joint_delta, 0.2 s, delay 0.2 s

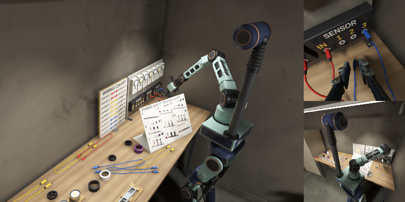R joints 43 60 26 89 -40 3 4, 690 -229 81, 59 0 -81, 0 -100 -1, 26. Torso joints 431. Base. Camera -421 1309 1036, 55 -68 -48, -74 -67 10

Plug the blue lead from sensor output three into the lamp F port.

R362529348470585430589500 B500500500
